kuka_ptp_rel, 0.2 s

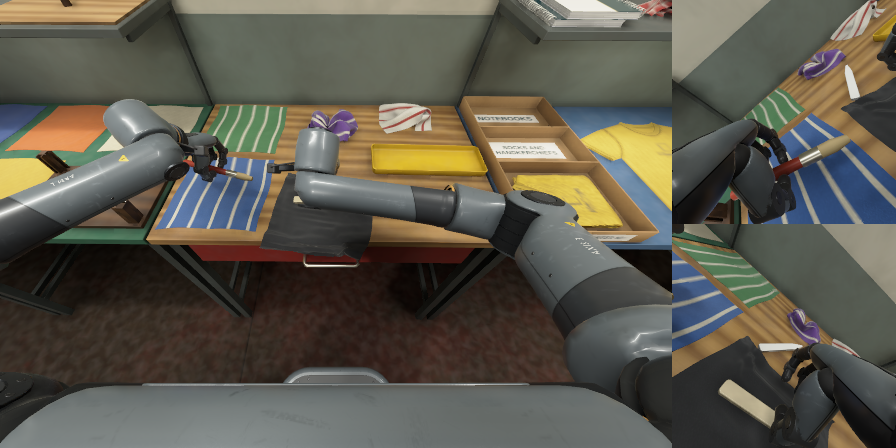R joints 59 29 -69 101 28 -87 82, 582 37 822, 0 -4 -100, 100 -4 0, 18, tips 17 23 108, 26 70 109, 6 44 75, -13 40 67. L joints 29 76 -37 115 53 -57 43, 597 299 856, 0 0 -100, -99 11 0, 5, tips 17 -30 108, 25 -59 109, 6 -44 65, -13 -42 58. Torso joints 560. Base. Head 0 55. Camera 122 0 1304, 57 0 -82, 0 -100 0

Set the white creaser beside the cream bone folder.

R: PTP_REL {A1 0.82, A2 1.43, A3 1.44, A4 -1.77, A5 2.78, A6 6.59, A7 -7.22}
R: GRIP(18.1)
L: PTP_REL {A1 -0.07, A2 0.07, A3 0.05, A4 0.05, A5 0.03, A6 0.05, A7 0.01}
L: GRIP(0.0)
